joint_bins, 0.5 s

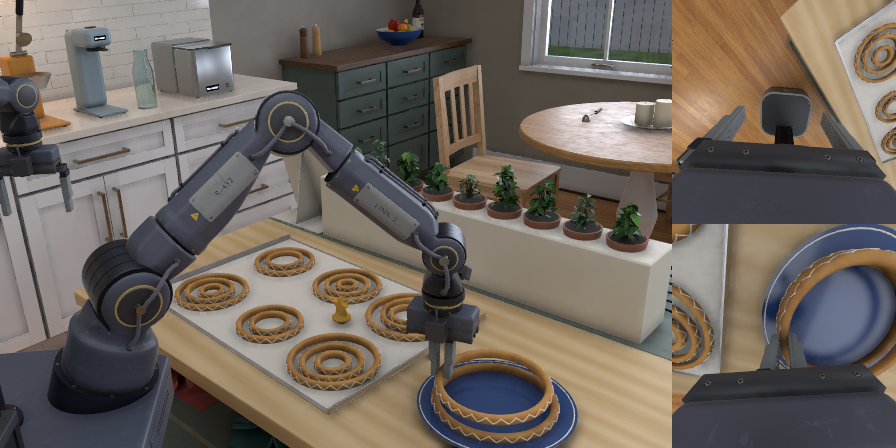R joints 62 34 -35 83 25 50 -72, 101 -689 57, 1 0 -100, -50 -87 0, 12. L joints -34 28 -6 88 -15 74 34, 443 49 275, 0 0 -100, 0 -100 0, 110. Torso joints 504. Base. Camera -877 -463 728, 93 -5 -37, -8 -100 -4

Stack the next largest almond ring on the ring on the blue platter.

132 135 132 126 131 123 126 63 128 128 128 128 128 128 128 255 128 128 128 128
